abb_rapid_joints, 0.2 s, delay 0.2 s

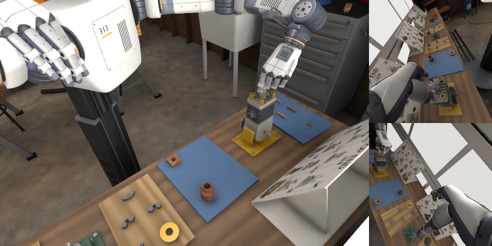R joints 51 117 2 129 -59 86 -145, 294 -346 494, 0 0 -100, 100 0 0, 96, tips 15 -12 123, 21 106 124, 4 106 125, -13 107 122, -28 104 102. L joints 89 21 -87 56 126 -87 -65, 591 72 234, -20 6 -98, 24 97 1, 11, tips 17 -29 124, 16 -64 125, 7 -45 63, -10 -43 56, -22 -42 51. Torso joints 801. Base. Camera 660 -577 668, -37 65 -67, 91 41 -10
T_ROB_R: MoveAbsJ [50.8,116.8,1.9,128.8,-59.4,86.1,-145.1], vmax, fine, tool0;
T_ROB_R: g_MoveTo 96.0;
T_ROB_R: Set_thumb [14.9,-12.0,123.1];
T_ROB_R: Set_index [21.1,105.6,124.2];
T_ROB_R: Set_middle [3.9,106.3,125.3];
T_ROB_R: Set_ring [-12.5,106.7,121.6];
T_ROB_R: Set_little [-28.1,104.4,102.2];
T_ROB_L: MoveAbsJ [88.9,20.9,-87.4,56.1,125.8,-87.4,-64.9], vmax, fine, tool0;
T_ROB_L: g_MoveTo 10.6;
T_ROB_L: Set_thumb [17.4,-28.9,124.0];
T_ROB_L: Set_index [16.3,-64.5,124.9];
T_ROB_L: Set_middle [6.7,-44.6,62.7];
T_ROB_L: Set_ring [-10.5,-42.9,55.9];
T_ROB_L: Set_little [-22.0,-41.5,51.4];
Set_torso [800.9];
Set_base [0.0,0.0,0.0];

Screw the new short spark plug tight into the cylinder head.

T_ROB_R: MoveAbsJ [50.9,116.6,1.5,128.9,-59.7,86.1,-145.1], vmax, fine, tool0;
T_ROB_L: MoveAbsJ [94.0,37.3,-95.6,86.0,111.7,-52.6,-10.7], vmax, fine, tool0;
T_ROB_L: g_MoveTo 12.8;
T_ROB_L: Set_thumb [15.9,-26.9,123.8];
T_ROB_L: Set_index [15.3,-66.1,125.0];
T_ROB_L: Set_middle [6.7,-43.6,68.7];
T_ROB_L: Set_ring [-10.5,-41.3,60.0];
T_ROB_L: Set_little [-22.0,-40.4,55.0];
Set_torso [802.2];
